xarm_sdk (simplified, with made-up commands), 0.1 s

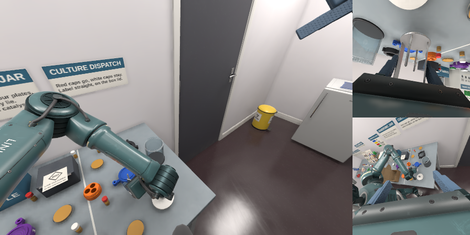R 379 -206 580, 18 77 -62, 83 -45 -32, 110. L 393 169 102, 43 61 -67, -82 57 0, 68. Base. Head 2 34. Camera 118 3 565, 83 3 -56, 4 -100 0
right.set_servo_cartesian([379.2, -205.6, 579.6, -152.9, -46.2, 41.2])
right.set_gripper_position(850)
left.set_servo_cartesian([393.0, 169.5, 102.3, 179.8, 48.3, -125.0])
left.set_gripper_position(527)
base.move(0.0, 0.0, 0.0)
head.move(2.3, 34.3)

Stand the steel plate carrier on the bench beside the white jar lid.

right.set_servo_cartesian([379.0, -205.4, 579.6, -152.8, -46.2, 41.2])
left.set_servo_cartesian([392.0, 169.4, 71.4, 179.9, 48.2, -124.9])
left.set_gripper_position(479)
base.move(-0.1, 0.1, 0.0)
